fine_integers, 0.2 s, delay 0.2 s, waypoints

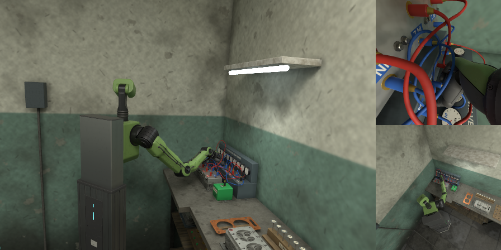R 731 -405 923, 41 -74 -54, 88 48 0, 14, tips 17 27 106, 17 68 107, 7 44 75, -10 40 66. Base. Camera -1016 -1001 1513, 87 46 -16, 48 -88 5
73141,-40473,92350,11238,19030,-6121,1440,1690,2662,10603,1714,6817,10740,650,4386,7461,-997,4043,6580,0,0,0

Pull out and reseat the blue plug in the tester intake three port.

73155,-40666,92254,11180,19162,-6004,683,1740,3112,10603,1821,6245,10744,650,4387,7471,-997,4117,6593,-18,0,-5
